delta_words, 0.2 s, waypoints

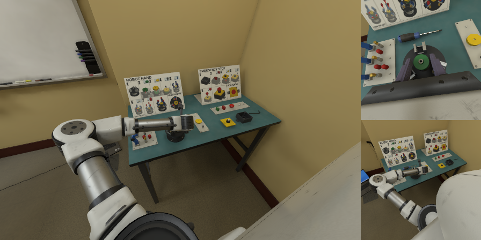R -30 499 538, -25 68 69, 94 0 33, 47. Base. Head -26 41. Camera 1451, 0 65 76, 100 0 0

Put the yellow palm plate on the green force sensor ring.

R up 10 B500501500 E501500
